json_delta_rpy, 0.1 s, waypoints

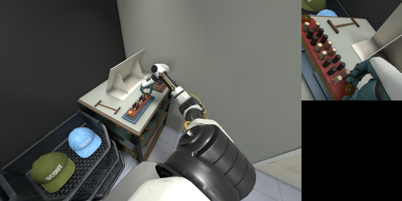R 495 -483 68, 0 0 -100, 74 68 0, 25, tips 15 27 124, 24 67 125, 6 68 125, -10 40 64, -22 39 58. Base. Head -46 45. Camera 63 -73 603, 48 -50 -72, -72 -70 1

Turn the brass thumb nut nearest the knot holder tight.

{"arm": {"position": {"x": 1.1, "y": -1.1, "z": -0.8}, "rotation": {"roll": -0.1, "pitch": 0.1, "yaw": -0.6}, "thumb": {"thumb_x": 0.0, "thumb_y": 0.4, "thumb_z": 0.0}, "index": {"index_x": -0.1, "index_y": -0.1, "index_z": 0.0}, "middle": {"middle_x": 0.0, "middle_y": -0.3, "middle_z": 0.5}, "ring": {"ring_x": 0.0, "ring_y": 1.0, "ring_z": 2.0}, "little": {"little_x": 0.0, "little_y": 0.0, "little_z": 2.0}}, "base": {"forward": 0.0, "left": -0.1, "turn_left": 0.0}, "head": {"pan": 0.9, "tilt": 0.1}}
